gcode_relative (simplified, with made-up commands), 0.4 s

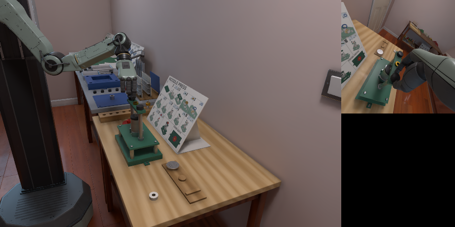R 379 519 1012, 0 0 -100, 99 -12 0, 13, tips 14 33 149, 26 76 150, 8 54 83, -14 50 75. Base. Camera 1431 277 1397, -84 36 -40, 38 93 3

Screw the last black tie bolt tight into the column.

G91 G1 X0.0 Y0.0 Z0.0 A0.0 B0.0 C0.0 S15.9
M100 (thumb) -3.2 -19.7 4.2
M100 (index) -3.6 19.2 4.9
